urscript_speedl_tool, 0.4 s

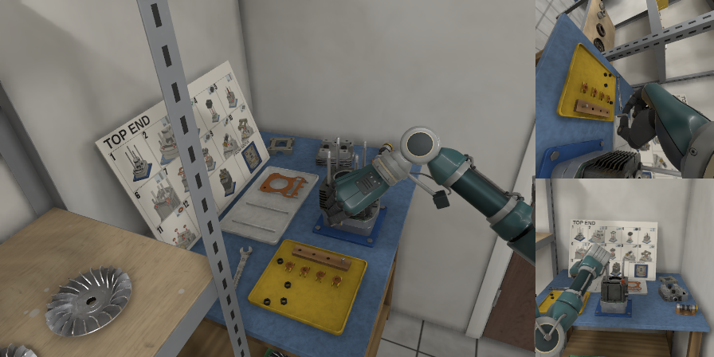R 90 534 602, -43 84 33, -77 -14 -62, 0, tips 17 36 106, 19 54 108, 7 44 67, -10 41 59, -21 41 54. Base. Camera 1443, -6 57 82, 99 10 0

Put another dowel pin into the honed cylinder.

speedl(in_tool([-0.048, -0.158, -0.158, -0.37, 0.11, -0.58]), a=5)
rq_move(254)
set_thumb([0.000, 0.000, 0.000])
set_index([0.000, 0.000, 0.000])
set_middle([0.000, 0.000, 0.000])
set_ring([0.000, 0.000, 0.000])
set_little([0.000, 0.000, 0.000])
set_base([0.000, 0.000, 0.000])
